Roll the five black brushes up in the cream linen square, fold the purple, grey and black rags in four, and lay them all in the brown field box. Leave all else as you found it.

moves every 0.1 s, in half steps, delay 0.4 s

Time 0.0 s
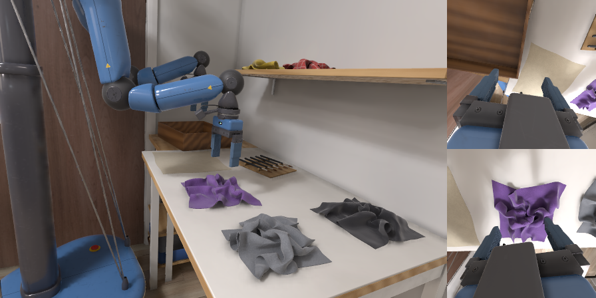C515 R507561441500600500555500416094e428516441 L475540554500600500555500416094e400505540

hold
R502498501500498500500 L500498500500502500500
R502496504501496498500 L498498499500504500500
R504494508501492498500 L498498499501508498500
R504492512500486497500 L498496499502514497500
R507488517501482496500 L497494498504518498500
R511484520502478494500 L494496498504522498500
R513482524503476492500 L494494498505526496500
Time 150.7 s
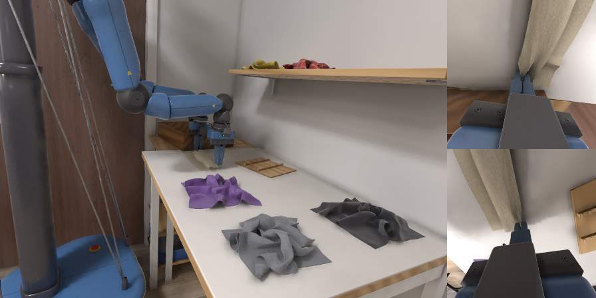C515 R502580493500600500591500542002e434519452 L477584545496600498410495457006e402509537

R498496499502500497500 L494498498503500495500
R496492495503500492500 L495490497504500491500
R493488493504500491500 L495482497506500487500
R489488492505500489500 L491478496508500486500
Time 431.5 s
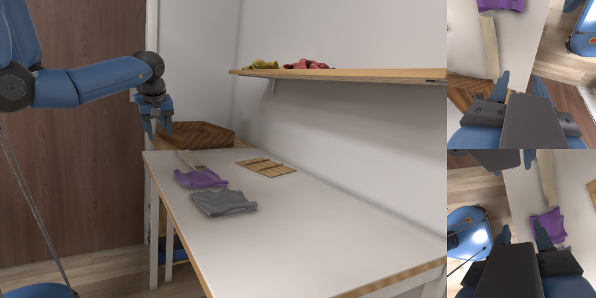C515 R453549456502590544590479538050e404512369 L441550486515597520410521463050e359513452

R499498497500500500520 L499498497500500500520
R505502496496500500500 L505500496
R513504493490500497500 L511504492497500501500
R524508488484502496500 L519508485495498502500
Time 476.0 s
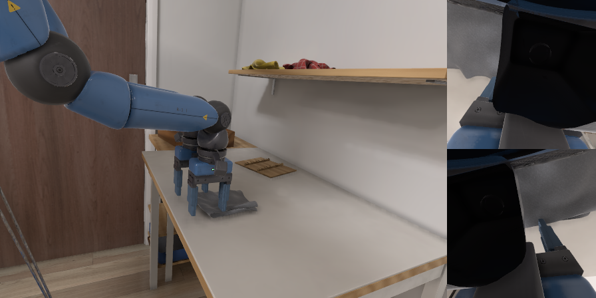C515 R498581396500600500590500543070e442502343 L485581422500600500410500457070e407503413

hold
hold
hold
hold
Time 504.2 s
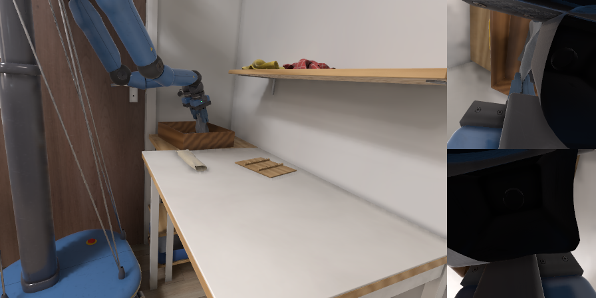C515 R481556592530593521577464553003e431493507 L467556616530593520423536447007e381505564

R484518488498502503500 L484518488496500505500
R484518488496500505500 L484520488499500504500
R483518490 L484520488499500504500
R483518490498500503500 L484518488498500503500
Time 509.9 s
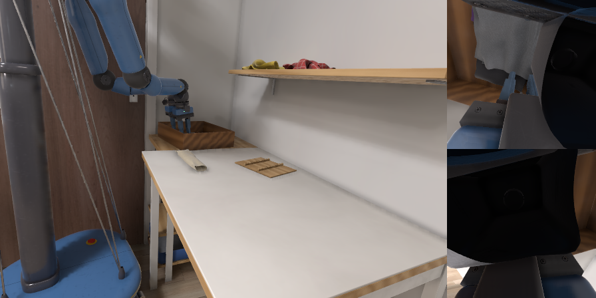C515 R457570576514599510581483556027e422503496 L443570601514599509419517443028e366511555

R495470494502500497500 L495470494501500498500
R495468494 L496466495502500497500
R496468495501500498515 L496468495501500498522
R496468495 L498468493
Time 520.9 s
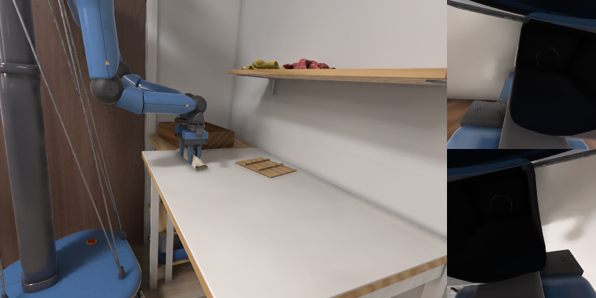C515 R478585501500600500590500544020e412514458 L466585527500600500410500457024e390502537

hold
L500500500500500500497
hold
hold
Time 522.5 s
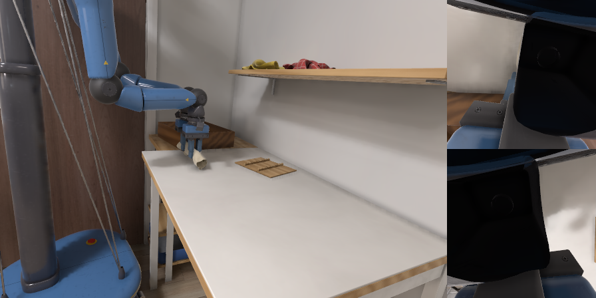C515 R478578501500600500590500544019e411514457 L466578527500600500410500457018e388503537

hold
hold
hold
hold
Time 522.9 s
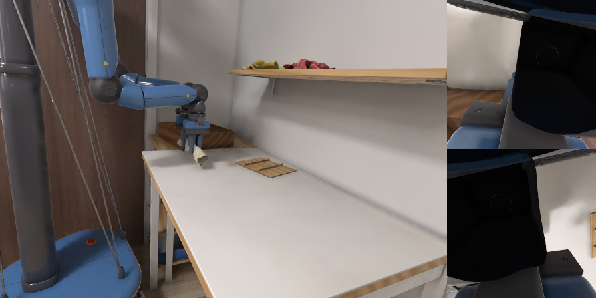C515 R478574500500600500590500544019e411514457 L466574526500600500410500457018e388504537

R500492500 L500492500
R500482500 L500482500
R500472500 L499472502501498498500
R499464502 L500464503
R500456503501500498500 L500456503
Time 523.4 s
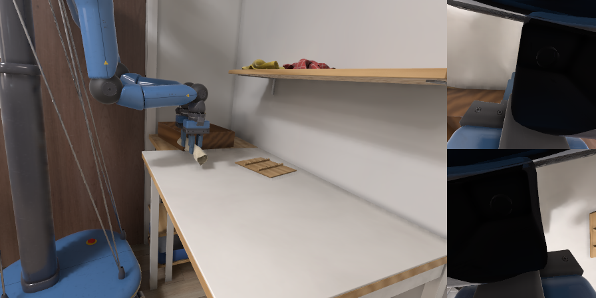C515 R478574501500600500590500544019e411514457 L466574526500600500410500457018e388504537

R502454504 L500454503
R502456504501498498500 L500456503501500498500
R501458506 L501458506
R500462510501498498500 L500462510501498498500
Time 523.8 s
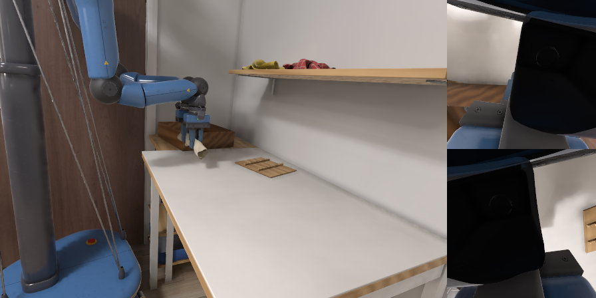C515 R478567501501600500590499544019e411514457 L466567527500600501410501456018e387504537

R501466516501498498500 L501466516502498497497
R501468526502498497500 L499468524504498495500
R499468534504498495500 L498468533504498495500
R497470540504498495500 L497468540502496494500
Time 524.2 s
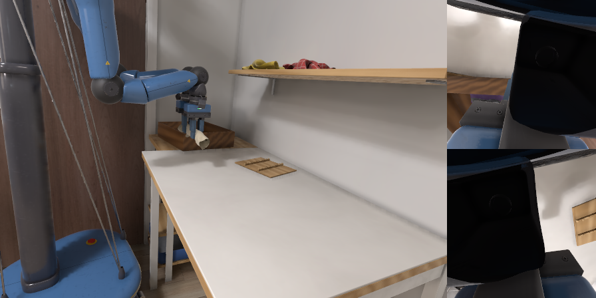C515 R479557502502600501590498544019e412514458 L466557528502600501410502456018e386504537

R498470546504496495500 L497470545502496494500
R500474547504496495500 L495474546504498495500
R499480549504498495500 L497478548504498495500
R497484550504498495500 L497482550504496495500
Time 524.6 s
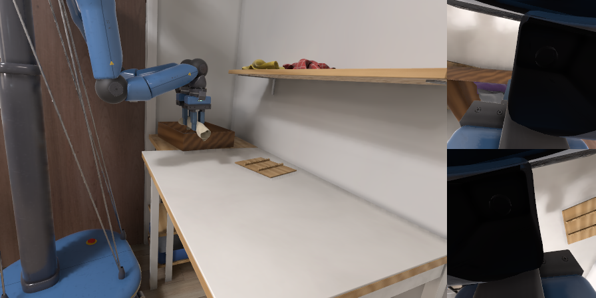C515 R479551507505600503589495545019e414514460 L466551532504600503411505455017e385505539

R498484553504496495500 L496486552504496495500
R499486559504496495500 L495488556504498495500
R497488565504498495500 L495488564504498495500
R496488569502498497500 L493488570504496495500
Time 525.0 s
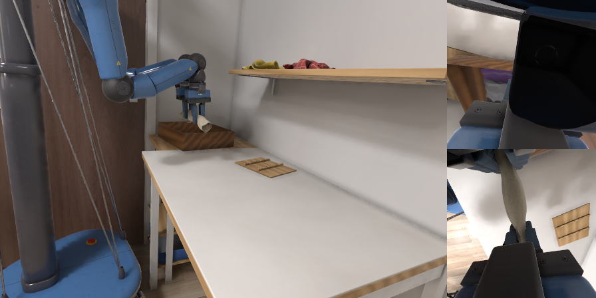C515 R479545519509599506588489547019e417513464 L465545544509599505412510453017e383506542

R496490572502496497500 L494488572504496495500
R497490575504496495500 L495490574504498495500
R498490573504498495500 L497492575504498495500
R501490573504498495500 L498490573504496495500
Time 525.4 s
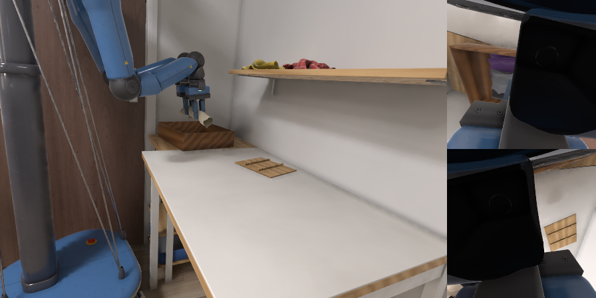C515 R478543530512599508586485548019e421512470 L464542555512599508413514452017e381507545

R502492571504496495500 L500490570504496495500
R503492567502496494500 L501492566504496495500
R505492564502498494500 L502492561504498495500
R506490562504498495500 L505492561504498495500
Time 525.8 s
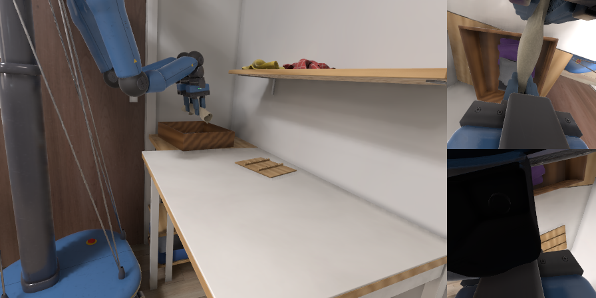C515 R478540549515598511585481550019e424509480 L463540574516598510415519450017e380507550

R509490559502496497500 L507492558502496494500
R511492558502496497500 L508492556502496494500
R513492557504496495500 L511492556504496495500
R514492555504496495500 L512492554504496495500
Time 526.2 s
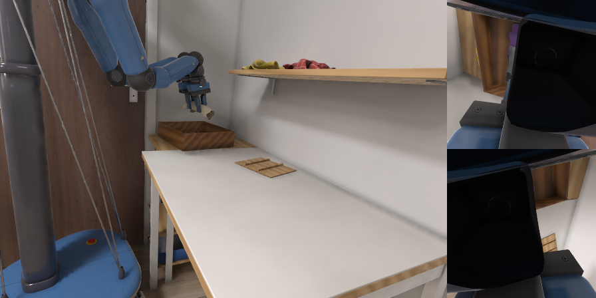C515 R478539564519597512583477551019e427505489 L464538588519597513417523449017e381506555

R514492555504496495500 L511492553
R513492552502498494500 L512494551501498496500
R514492548501498496500 L513494547502496494500
R515494541502498497500 L513494540
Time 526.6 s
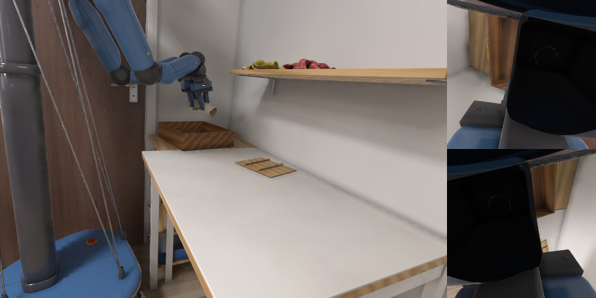C515 R481537577522596515581474553019e431499498 L466537601522596515419527447017e383505560

R515496534502498497500 L514494535502498497500
R513496530502498497500 L513496530502498497500
R513496527502498497500 L513496527502500497500
R514496525 L514496525502500497500
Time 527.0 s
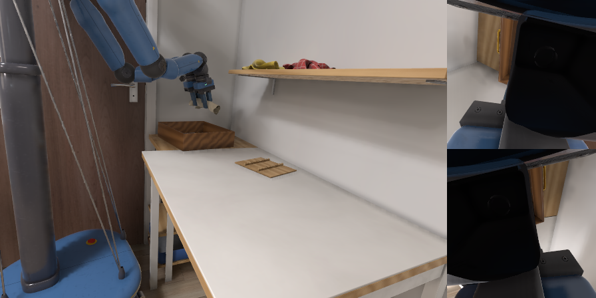C515 R484536588525596516579471554019e433492507 L468536611525595517421530446017e386502565

R512498524501500498500 L514498525502500497500
R512496521502500497500 L510498523502500497500
R510498517 L508498519
R508498513501500498497 L508496513
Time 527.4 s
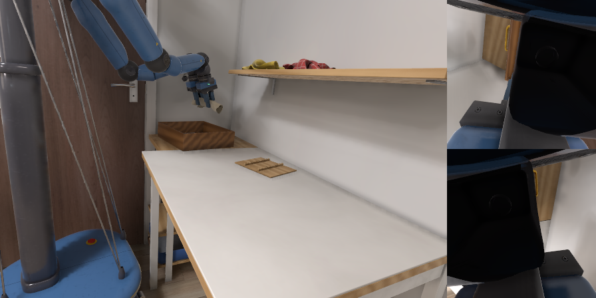C515 R488535595527595518577468555019e436487512 L472535618527595518422532446017e389499568

R504498508 L506498509501500498500
R502498501
hold
hold
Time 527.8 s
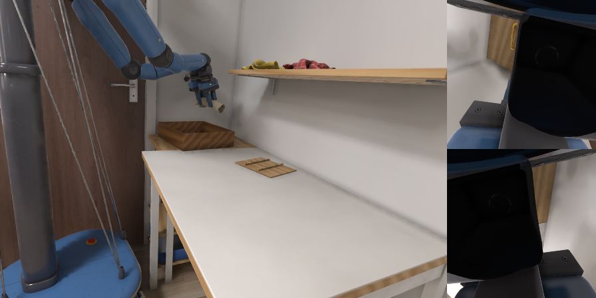C515 R490535599528594519577466554019e437482516 L474535623528594519423534446017e391497571

R500500500
R500500500 L500498500
hold
hold
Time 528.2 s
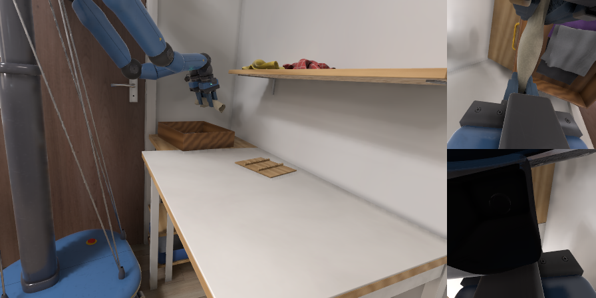C515 R491535600528594519577466554019e438481517 L475535624529594519423534447017e391497571

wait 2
R498504499 L498504499
R498514499e498516499 L500514500e500514500
R500528500e500532500 L500526500e502530501
R500540500e500542500 L500538500e502542501
R500546500e500544500 L500548500e500544500
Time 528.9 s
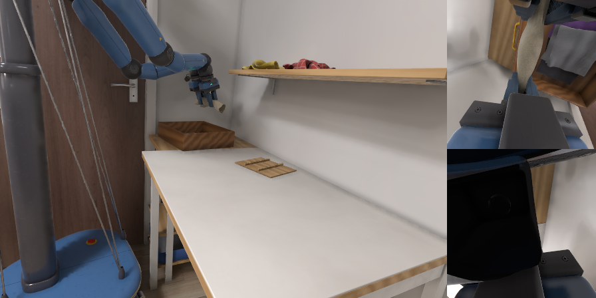C515 R491535600528594519577466554019e438481517 L475535624529594519423534447017e391497571

R500552500e498544499 L500554500e498544499
R500548500e500542500 L500546500e500542500
R498540499e500542500 L498540499e500542500
R498538499e498542499 L498538499e500540500
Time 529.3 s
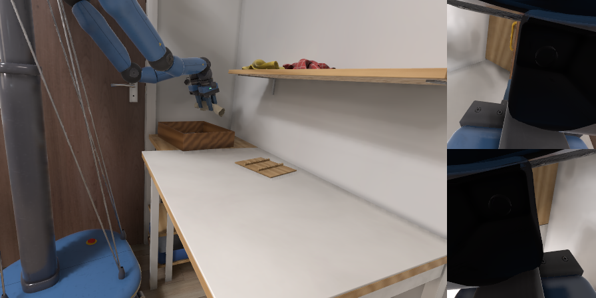C515 R490541600528594519577466554019e438486517 L475541623529594519423534447017e391502571

R498538499e500542500 L500538500e500540500
R500542500e500542500 L500542500e502540501
R500540500e500542500 L500540500e500540500
R500540500e500542500 L500540500e500540500
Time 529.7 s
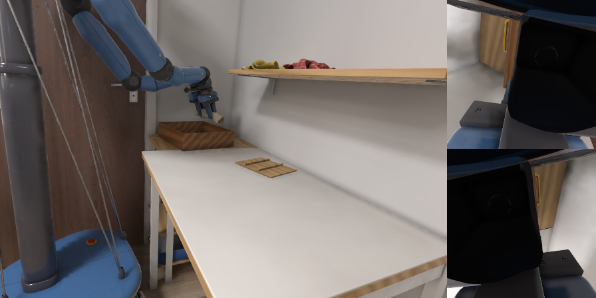C515 R491551600528594519577466554019e438496517 L475552624529594519423534447017e391512571

R500540500e500542500 L500540500e500540500
R498538499e500542500 L498538499e500540500
R498534499e498542499 L498534499e500540500
R500530500e500542500 L500528500e502538501
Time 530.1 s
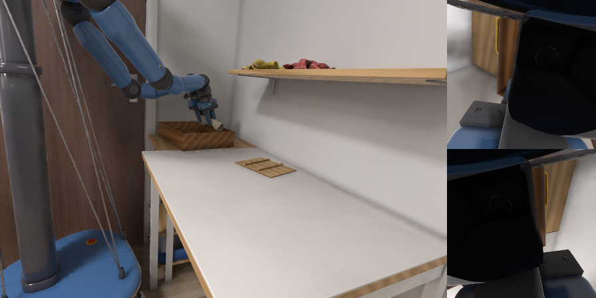C515 R491561600528594519577466554019e438505517 L475561624528594519423534447017e391521571

R500518500e500530500 L500518500e503528502
hold
hold
hold
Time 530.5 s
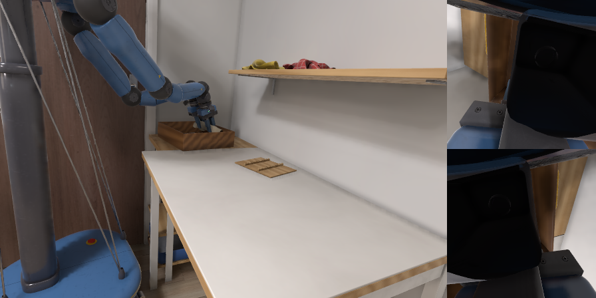C515 R490569600528594519577466554019e438514517 L475570623528594519423534447017e391530571

hold
L500500500
hold
R501502498 L500502500
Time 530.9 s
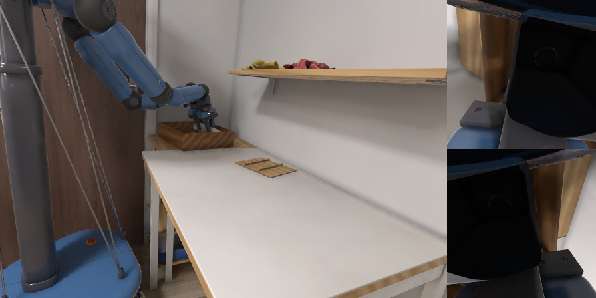C515 R491571600528594519577466554019e438518517 L475572624529594519423534447017e391534571

R501506498 L500506500
R503512500 L502510501499500502500
R503516502 L505514504
R505518504499498502500 L506516505499500502500
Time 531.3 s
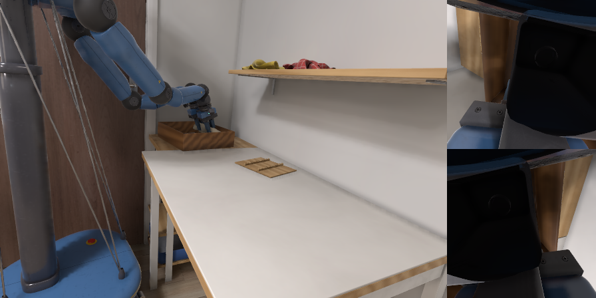C515 R491572600528594519577466554019e438518517 L475572624529594519423534447017e391534571

R506516502 L505516504
R506514502499500502500 L505514504499500502500
R504514501 L505512504
R505510504499500502500 L505510506
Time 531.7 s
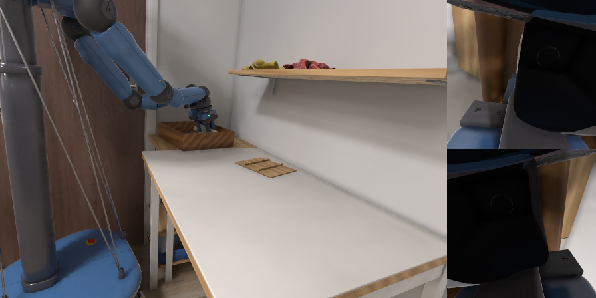C515 R491575600528594519577466554019e438517518 L475575624528594519422533446017e392533572

R506510505 L505510506499498502500
R508508503 L506508505
R506506502499500502500 L505506504
R504506501 L505506504499500502500
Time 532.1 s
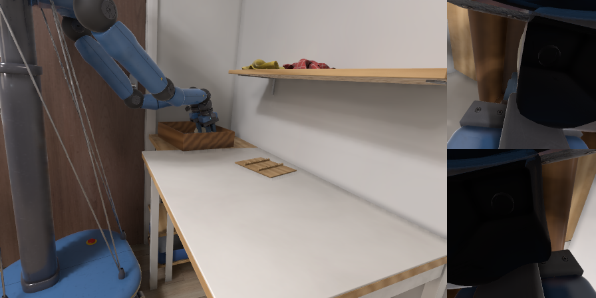C515 R492578601527595518577467554019e440514519 L477578625527595518422532446017e393532573

R506504502 L505504504
R504504501499498502500 L503504502
R503504502 L503502502502500501500
R503502502497500500500 L503502502500500503500
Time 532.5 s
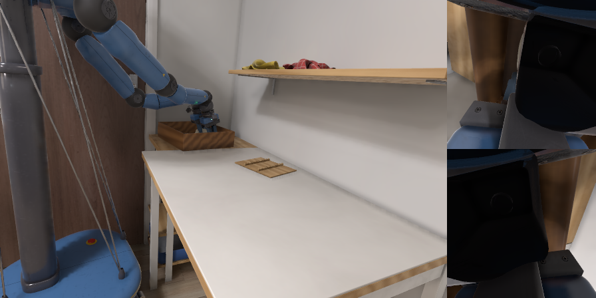C515 R494580602526595518578469555019e442510522 L478580626526595517422531445017e395530574

hold
R500500500
L499500502
hold
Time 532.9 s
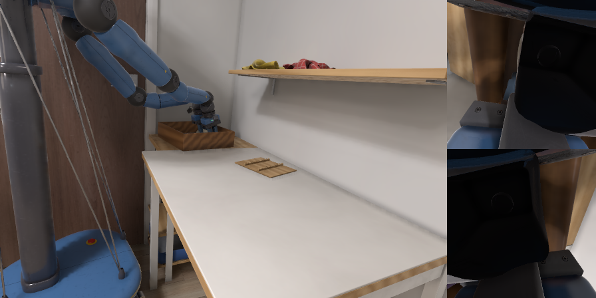C515 R495581603525595518578470555019e443506524 L479581626525595517422530446017e396529574

hold
R500500497499500502507 L500498500500500500509
hold
R500498500500500500500
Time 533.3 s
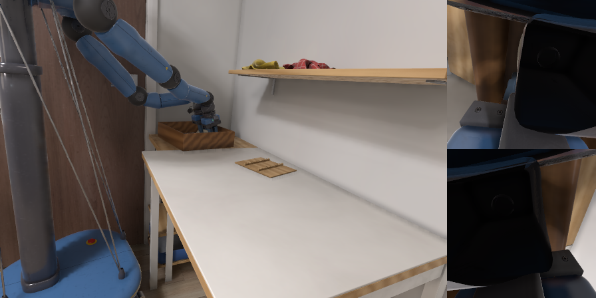C515 R495581603525595517578470555019e444502526 L479581627524596517421529445017e397528575

R500498500
hold
hold
hold
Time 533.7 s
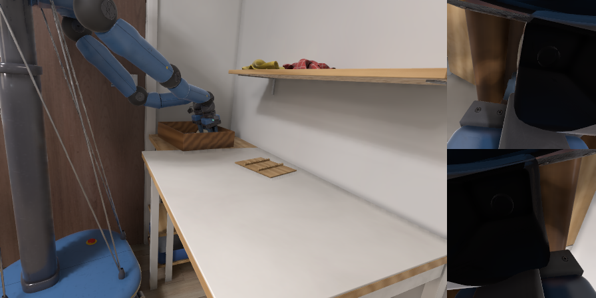C515 R495581603524596516578471555019e445501526 L479581627524596516421529446018e397528575

hold
R500496500500500500508 L498498499500500500508
L498496499
R498496499500500500517 L500496500500500500517
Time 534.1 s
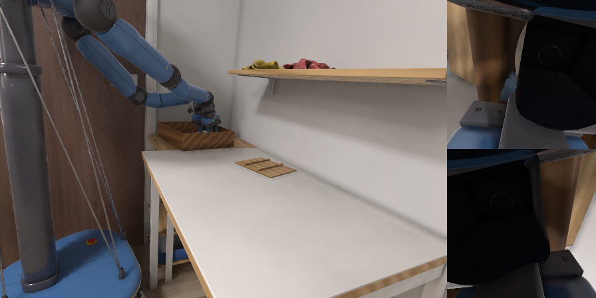C515 R495581603524596516578471555026e445501526 L479581627524596517421529445026e397528575

R498496499 L500496500
R498496499500500500509 L498494499500500500509
hold
R498496499500500500508 L498496499500500500508
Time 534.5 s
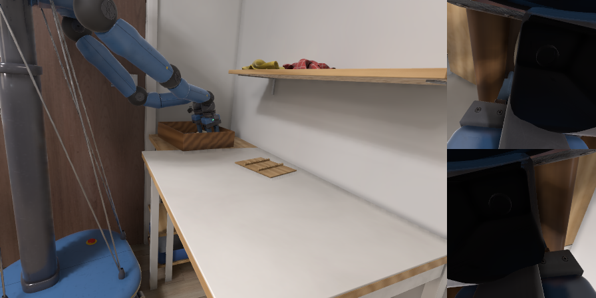C515 R495580603524596516578471555040e445501526 L479581627524596516421529445038e397528575

R498494499 L498496499
L498496499
R498498499
R498496499 L497496498
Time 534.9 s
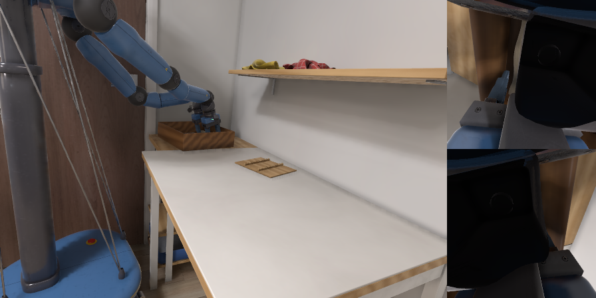C515 R495580603524596516578471555052e444503525 L479580627524596516421529445052e397528575

R497494498 L497494498
R497490498 L497490498
R497486498 L498486499
R497484498 L497484498
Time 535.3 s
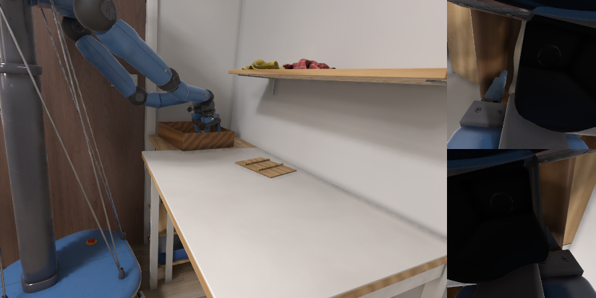C515 R495579603524596516578471555060e444505524 L479579626524596516421529445060e397528575

R497480498 L495480496
R495478496 L495478496
R494478495 L495476496
R494476495 L494476495
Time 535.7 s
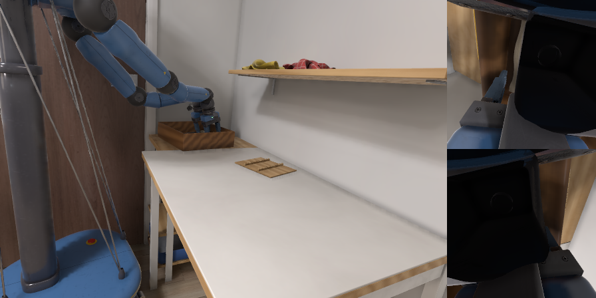C515 R494577602524596516578471555060e443507523 L478577626524596516421529445060e396529575

R495478496 L494478495
R495484496 L497484498
R497490498 L498490499
hold
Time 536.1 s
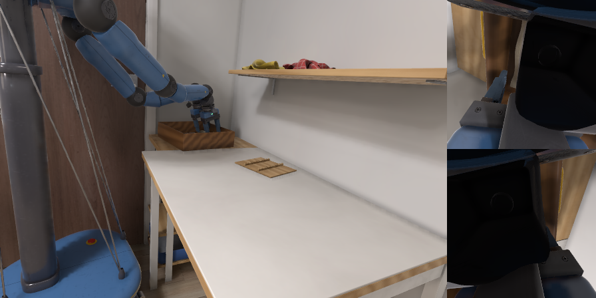C515 R493573602524596516578471555060e442511521 L477573625524596516421529445060e396529574

hold
hold
R500494500 L500496500
R500486500e498488499 L500486500e500486500
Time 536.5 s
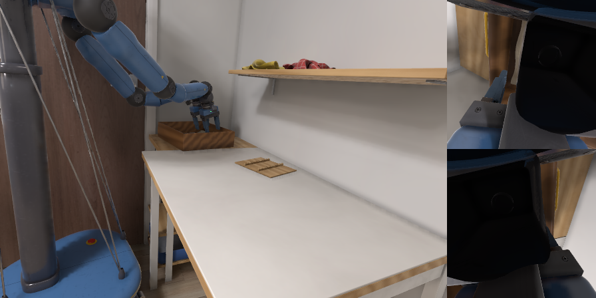C515 R492569601524596516578471555060e441513520 L476569625524596516421529445060e396530574

R500472500e498472499 L498472499e498472499
R500460500e500462500 L498460499e500462500
R498452499e500462500 L498450499e502460501
R498452499e500464497 L500450500e502458501
R500458500e500462497 L500458500e500460500
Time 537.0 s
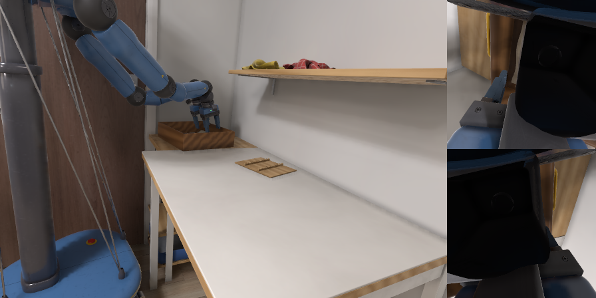C515 R492567601524596516578471555060e441512520 L476567625524596516421529445060e396529574

R500460500e500462500 L500462500e500460500
R500462500e500462500 L500464500e500462500
R500462500e498464499 L500462500e500462500
R500464500e500464497 L498462499e500462500
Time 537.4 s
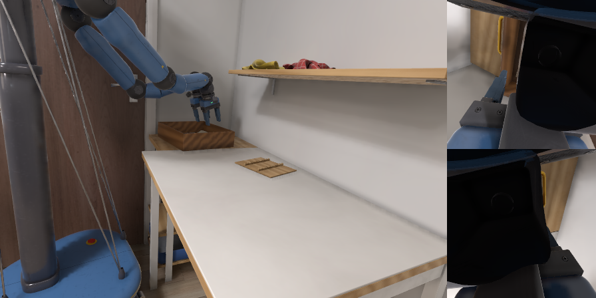C515 R492557601524596516578471555060e441503520 L476557625524596516421529445060e396520574

R500462500e500464497 L498462499e498462499
R500462497e500464497 L500462500e500462500
R500462500e498462499 L500462500e500460500
R500464500e500462500 L500462500e500460500
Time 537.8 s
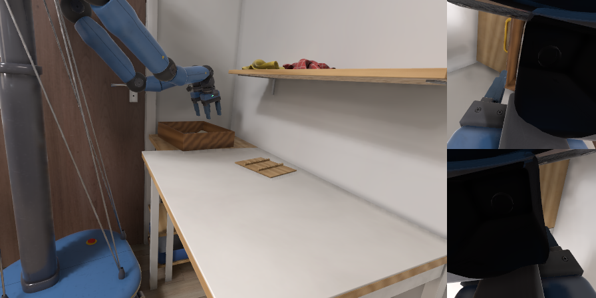C515 R492548601524596516578471555060e441495520 L476548625524596516421529445060e396511574

R500462500e500462500 L500462500e500462500
R498462499e498464499 L501462498e500462500
R500466500e498462499 L500468497e498462499
R500478500e500466500 L498478499e497466498
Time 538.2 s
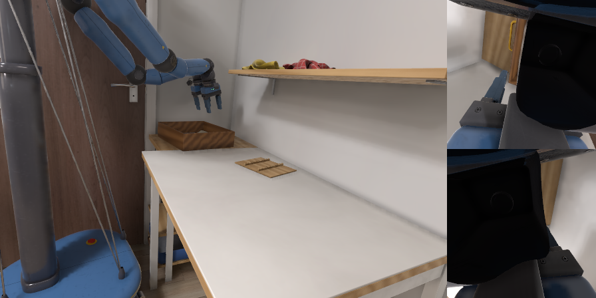C515 R492540601524596516578471555060e441486520 L476540625524596516421529445060e396503574

Re500482500 Le498482499
R500498500 L500498500
hold
hold
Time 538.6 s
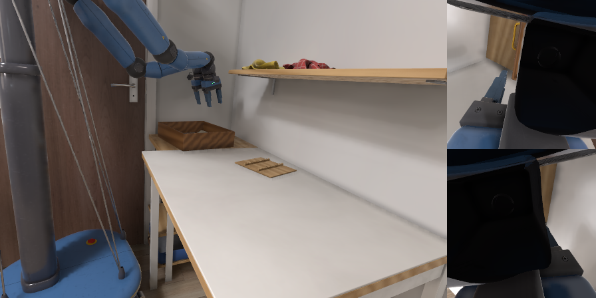C515 R492533601524596516578471555060e441478520 L476533625524596516421529445060e396495574

hold
R494498491501500498510 L492498494501500498510
R491498478 L484498488
R483500462502500497500 L474498478502500497500
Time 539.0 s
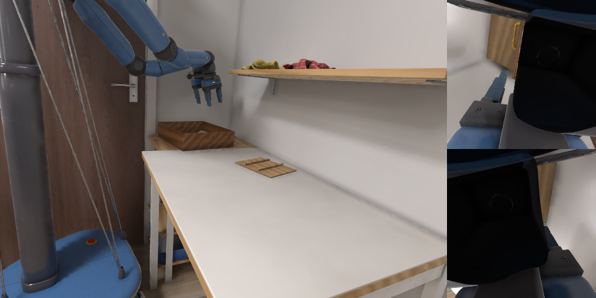C515 R492532601524596516578471555060e441475520 L476532625524596516421529445060e396493574

R478498449504500495500 L464498471
R471500436504500495500 L453500463504502495500
R469500427504502495500 L448500459505502494500
R467502421504502495500 L443502455505500494500
